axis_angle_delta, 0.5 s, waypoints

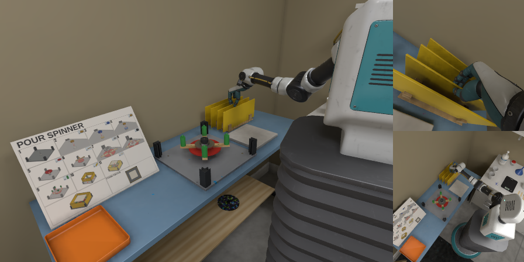R 546 -606 121, 9 -2 -100, 96 -26 9, 0, tips 15 38 124, 24 53 125, 6 53 125, -10 41 57, -22 41 52. Base. Camera 54 576 573, 49 -76 -44, -85 -52 -5

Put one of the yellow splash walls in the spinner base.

position: 0.1 0.5 6.7; gripper: 0.0; thumb: 0.2 1.4 -0.5; index: -0.2 -0.6 -0.2; middle: -0.1 -0.8 -0.4; ring: -0.1 0.0 0.0; little: 0.0 0.1 -0.1
base: 0.0 0.0 0.0
